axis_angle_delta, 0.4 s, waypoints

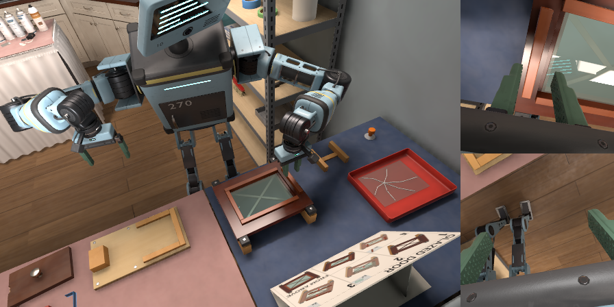R 358 -297 278, 1 0 -100, 0 -100 0, 110. L 456 297 136, 0 0 -100, 23 -97 0, 34. Base. Camera 1036 61 904, -68 4 -73, 18 98 -11

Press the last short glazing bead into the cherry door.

right position: 0.0 0.0 0.0
left position: 0.0 0.3 0.0; rotation: 0.73 0.68 0.12 0.2
base: 0.0 0.0 0.0
